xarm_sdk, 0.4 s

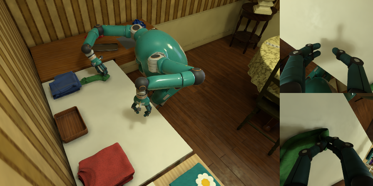R 435 1 45, -40 37 -84, -61 57 55, 0, tips 0 -7 147, 12 5 147, -12 7 148. L 285 500 102, 0 -1 -100, 85 -52 1, 30, tips 0 24 146, 12 -23 146, -12 -23 147. Base. Camera 492 1160 958, -20 -68 -71, -96 29 -1
right.set_servo_cartesian([434.8, 0.5, 45.2, 146.7, -0.1, -133.0])
right.set_gripper_position(0)
right.move_thumb(0.0, -6.8, 146.8)
right.move_index(11.5, 5.2, 147.4)
right.move_middle(-11.5, 6.9, 148.2)
left.set_servo_cartesian([285.3, 499.7, 101.7, 179.7, 0.7, 58.7])
left.set_gripper_position(203)
left.move_thumb(0.0, 24.3, 145.6)
left.move_index(11.5, -22.9, 146.2)
left.move_middle(-11.5, -22.9, 146.5)
base.move(0.0, 0.0, 0.0)

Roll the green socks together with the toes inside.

right.set_servo_cartesian([420.7, 16.0, 45.1, 145.1, -0.2, -133.0])
right.move_thumb(0.0, 26.1, 124.8)
right.move_index(11.5, -19.5, 132.7)
right.move_middle(-11.5, -20.8, 132.5)
left.set_servo_cartesian([285.2, 499.7, 101.6, 179.7, 0.7, 58.7])
left.set_gripper_position(204)
left.move_thumb(0.0, 23.7, 145.1)
left.move_index(11.5, -23.2, 146.3)
left.move_middle(-11.5, -23.3, 146.6)
base.move(0.1, 0.1, 0.0)
